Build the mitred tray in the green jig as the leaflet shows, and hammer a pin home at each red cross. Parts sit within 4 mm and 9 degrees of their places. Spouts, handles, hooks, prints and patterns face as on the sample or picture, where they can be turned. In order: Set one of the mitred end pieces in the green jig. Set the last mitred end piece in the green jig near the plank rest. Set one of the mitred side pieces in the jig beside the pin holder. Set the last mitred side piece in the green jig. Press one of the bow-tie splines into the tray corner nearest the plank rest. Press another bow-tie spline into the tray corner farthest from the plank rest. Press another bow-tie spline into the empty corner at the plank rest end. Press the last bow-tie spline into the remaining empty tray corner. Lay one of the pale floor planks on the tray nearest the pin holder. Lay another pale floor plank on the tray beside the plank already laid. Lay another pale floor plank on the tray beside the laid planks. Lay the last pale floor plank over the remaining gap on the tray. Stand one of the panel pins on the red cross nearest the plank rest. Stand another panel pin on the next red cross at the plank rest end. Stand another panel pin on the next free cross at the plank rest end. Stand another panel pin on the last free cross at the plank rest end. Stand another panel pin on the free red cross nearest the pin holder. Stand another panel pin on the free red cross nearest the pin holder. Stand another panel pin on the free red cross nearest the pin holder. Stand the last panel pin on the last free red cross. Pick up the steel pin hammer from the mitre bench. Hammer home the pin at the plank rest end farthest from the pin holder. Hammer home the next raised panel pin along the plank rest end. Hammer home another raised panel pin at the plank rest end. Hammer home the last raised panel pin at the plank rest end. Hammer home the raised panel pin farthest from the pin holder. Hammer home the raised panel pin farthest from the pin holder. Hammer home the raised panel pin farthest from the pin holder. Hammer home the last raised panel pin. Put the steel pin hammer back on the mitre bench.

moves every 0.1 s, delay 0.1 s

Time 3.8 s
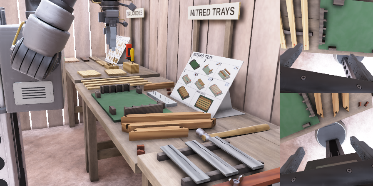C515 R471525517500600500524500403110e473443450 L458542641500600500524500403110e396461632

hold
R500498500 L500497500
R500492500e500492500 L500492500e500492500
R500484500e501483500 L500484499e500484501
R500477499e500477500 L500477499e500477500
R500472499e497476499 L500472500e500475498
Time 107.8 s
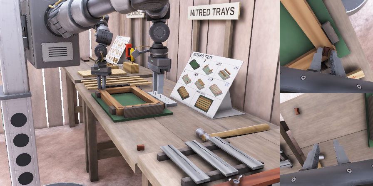C515 R517566496500600500470500595034e506480439 L443597630499600500408500538020e435502684

L501488499500500500480
L501490499
L500496499
hold
hold
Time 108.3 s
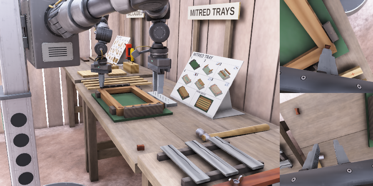C515 R517566496500600500470500595034e506480439 L444594630499600500408500538000e436499684

L500504500
L500508500
L500511500
L500511500
L500511500
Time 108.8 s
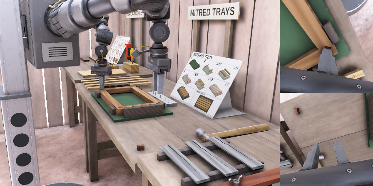C515 R517566496500600500470500595034e506480439 L444597630499600500408499538000e436501684

L500510500
L500512500
L500515500
hold
hold
R503506491500501500500 L499504500e502498499
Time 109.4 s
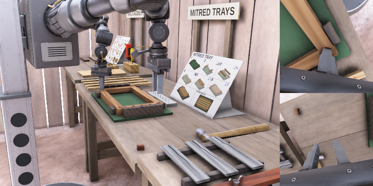C515 R516566496500600500470500595034e506480439 L444598630500600500408500538000e436503684

R505514480500502500500 L499491501500498500510e502489500
R503523466500503500500 L496474507500491500507e493475505
R500527459500504500497 L492462512500484500505e483466513
R494523465500504500500 L491471513500484500500e482472513
R491516476 L492485512500486500500
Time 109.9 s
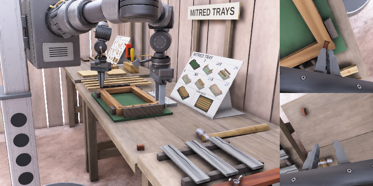C515 R518574484500600501474499597034e498491429 L442589632500600500404500528004e433494686

R491512485499502500500 L494494511500488501500
R492512486499502500500 L495495511500488501500
R492512485499502500500 L495495510500489500504
R492510489 L495496507500491500500
R493507494500500500497 L497497505500494500500
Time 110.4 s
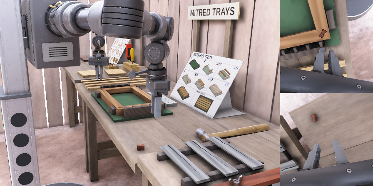C515 R514581474500600500478500598031e489500421 L439584638500600500400500505011e426489691

R494505497500500500497 L498498504500495500500
R495503496500501500500e493504495 L499499504500496500500
R494503495e493503495 L498499503500496500500
R494503495e494503495 L498499503500496500500
R494503496 L498499503500496500500
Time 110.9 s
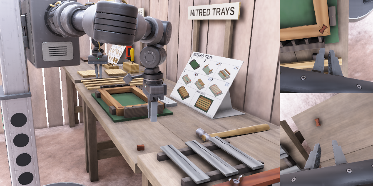C515 R510584471500600500479500598028e485503419 L438583640500600500400500496011e423488693

R495503497 L498499504500496500500
R495503497500501500500 L498499504500496500500
R494504496 L498499503500496500500
R494504496 L498498503500496500500
R494504496 L498498503500496500500
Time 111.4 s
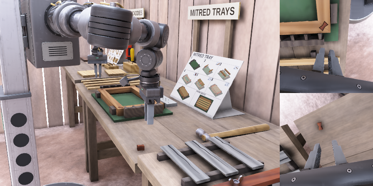C515 R508586469500600500480500598028e482505417 L437582642500600500401500488011e421487694

R494503497e496493497 L498499504500496500500e496499501
R494503497500501500500 L498499504500496500500e495498502
R493504496e496496496 L497499504500495500503
R492506495500501499500e491499495 L493496510500487500500
R488509492500501500500e489498494 L490491519500477500506
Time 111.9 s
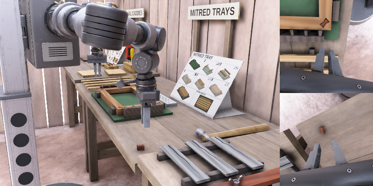C515 R505588467500600500481500598028e479505415 L436582644500600500402500481011e418486695

R489509493e490499495 L486490525500471500500
R492505496e494499497 L485490526500469500503
Re498499499 L485490526500469500500
L486490526500470501503
L486490526501470501500
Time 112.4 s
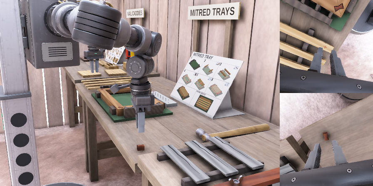C515 R500591465500600500482500598028e475504414 L429577655500600499422500437020e400483702

L485490526501469500503
L485490525500469500500
L485490525500470500503
L486490525500470500500
L486490526501469500503e465499501
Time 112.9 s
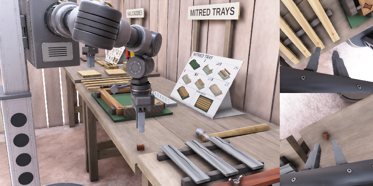C515 R500591465500600500482500598028e475504414 L421571668500600500466500406029e379482706

L486490526501469501500
L486490525500470501500
L488492521500474500500
L491494517500480500500
L494496511500487500500
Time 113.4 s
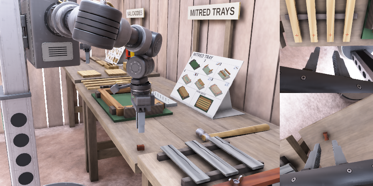C515 R500591465500600500482500598028e476504414 L414567681500600500519500402032e362484706

L497498506501494500503
L499499502501498500500
hold
hold
hold
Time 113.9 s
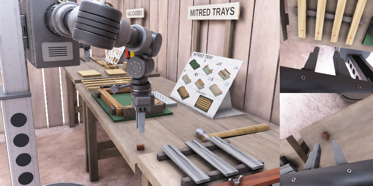C515 R501591465500600500482500598028e476504414 L412565684500600500531500405035e358485706

hold
hold
R500510499
R500521499
R501529499
R501530499500500499500
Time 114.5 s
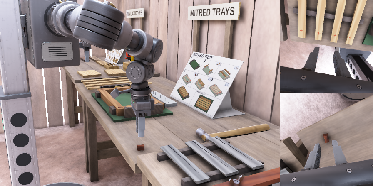C515 R500596464500600500482500598028e477504414 L412565684500600500530500405035e358485706

R501527499
R500520499
R500511500
hold
hold
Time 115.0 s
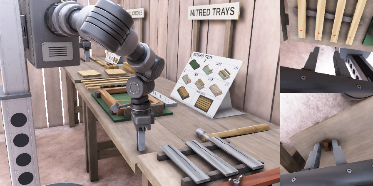C515 R501607464501600500482500598028e481504417 L413565684500600500530500405035e358485706

R500499500500500500472
R500500500
R500500500
hold
hold
hold
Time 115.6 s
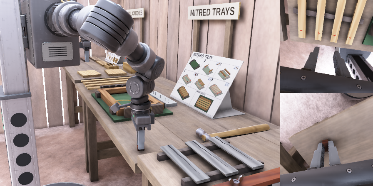C515 R501607464501600500482500598012e481504417 L412565684500600500530500405035e358485706

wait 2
R500488500
R500475501
R501462505500499500500
R502457511500497500500
R505466526499492500500
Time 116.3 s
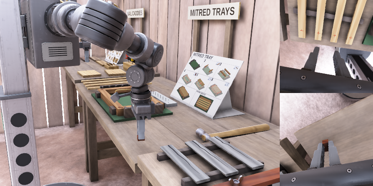C515 R501596465501600500481500598011e478503415 L412565684500600500530500405035e358485706

R509479543499488501500
R512491553499485501500
R513496556500484501500
R511499556500483500500e556491552 Le500501500
R510499556501484500500e551486557
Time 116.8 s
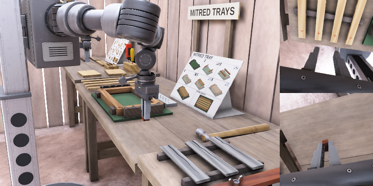C515 R506588489500600499459501591011e499502429 L413565684500600500530500405035e358485706

R511498555501484500500e545481560
R512499555500484500500e539485560
R512499555500484500500e532489561 Le500497500
R512499556500484500500
R511499555501484500500
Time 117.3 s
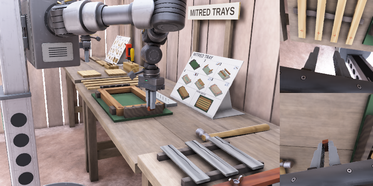C515 R511587517500600499434501575011e522495460 L413565684500600500530500405035e358485706

R511499554501484500500
R511498555501484500500
R511499556500484500500
R511500554500484500500e505496555
R511499551500485500500
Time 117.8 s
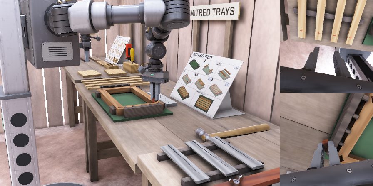C515 R517587545500600499416500553011e529494489 L413565684500600500530500405035e359484706

R509498540501488499500
R506499528501492500500
R503500514501496500500
R502500506500498500500
hold
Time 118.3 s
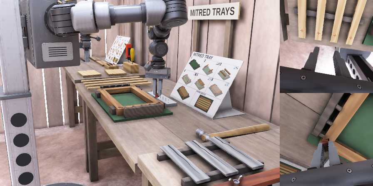C515 R520587561500600500408500539011e529492507 L413565684500600500530500405035e358484706

hold
hold
R500504502496500502500
R501509504492500504500e497498526
R503513506489500505500e494497539
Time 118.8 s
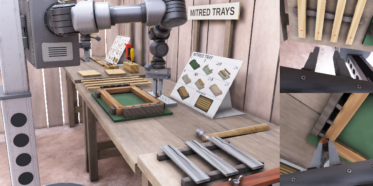C515 R520588562498600496408500539011e529493509 L412565684500600500530500405035e358484706

R504513507488500505500e492500542
R503513506491500504500
R501513502495500502500
R501509499
R500505499
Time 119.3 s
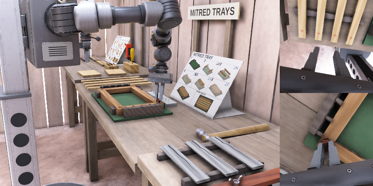C515 R521594565492598481408500539011e526494525 L412566684500600500530500405035e358484706

R499502501
hold
R499501501502500499500
R499500500505500498500
R499501499510500496500
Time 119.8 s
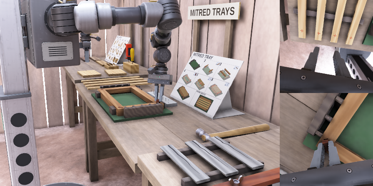C515 R521595565493598483408500539011e526495525 L413566684500600500530500405035e358484706

R499501498513500495500e507505466
R500502498511500496500
R500503499508500497500
R500504500
R499504500
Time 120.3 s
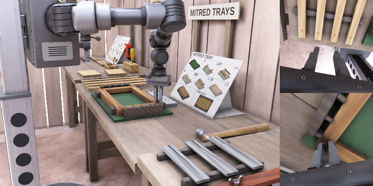C515 R521596564500600500408500539011e529497513 L413565684500600500530500405035e358484706

hold
hold
R500500499
hold
hold
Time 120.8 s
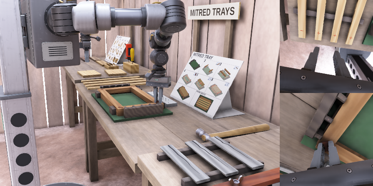C515 R521597564500600500408500539011e529498512 L413565684500600500530500405035e358484706

hold
hold
R500500499
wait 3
R500500499500500500510
R500500499500500500508
hold
hold
R500499500
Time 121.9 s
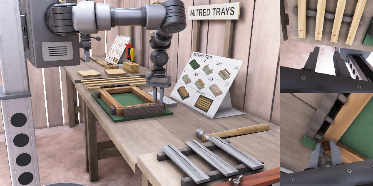C515 R521597564500600500408500539019e529498512 L413565684500600500530500405035e358484706

R500496500
R500492500
R499490500
R499491501
R499494501
